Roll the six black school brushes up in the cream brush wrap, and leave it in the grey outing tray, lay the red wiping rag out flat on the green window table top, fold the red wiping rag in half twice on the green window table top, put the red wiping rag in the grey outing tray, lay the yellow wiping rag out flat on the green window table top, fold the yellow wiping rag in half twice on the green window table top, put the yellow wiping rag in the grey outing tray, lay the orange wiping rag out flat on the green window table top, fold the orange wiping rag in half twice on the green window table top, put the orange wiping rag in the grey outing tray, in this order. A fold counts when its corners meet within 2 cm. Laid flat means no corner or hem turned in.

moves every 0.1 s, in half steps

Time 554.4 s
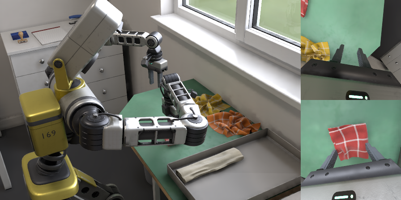C530 R514710554507600503545500411086e524660481 L494691616500600500427500568042e425638637

R508528501502500494500
R504524501
R502518501
R500516500
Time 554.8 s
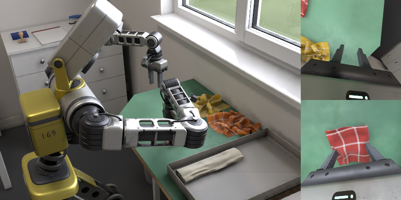C530 R515714554509599504545500411086e524662481 L494691616500600500427500568042e425638637

R500518500
R500516500
R500514500
hold
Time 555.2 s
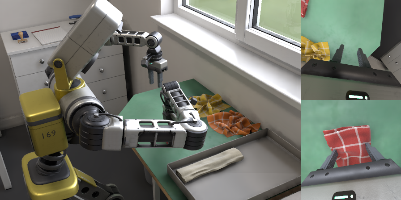C530 R515717554509599504545500411086e524663481 L494691616500600500427500568042e425638637

hold
hold
R501504498500500500494
hold
hold
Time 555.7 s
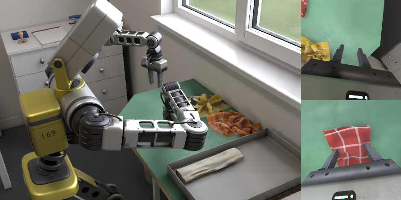C530 R515717554509599505545501411080e524664480 L494691616500600500427500568042e425638637

hold
R500504500498500499492
hold
hold
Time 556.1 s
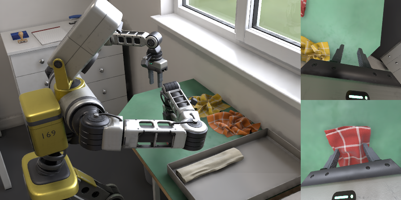C530 R515717554509599505545501411072e524664480 L494691616500600500427500568042e425638637

R501504498498500499493
hold
R501504498498500499493
hold
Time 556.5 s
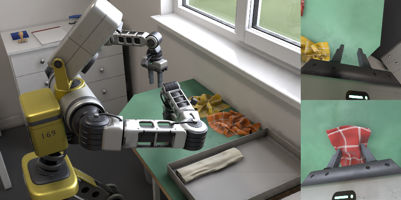C530 R515717554509599505545501411059e524664480 L494691616500600500427500568042e425638637

R501504498498500499493
hold
R501504498498500499492
hold
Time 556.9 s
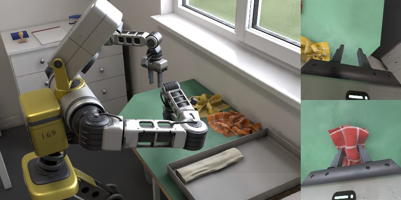C530 R515717554509599505545500411045e524664481 L494691616500600500427500568042e425638637

R499504497498500499493
hold
hold
R501504498498500499493
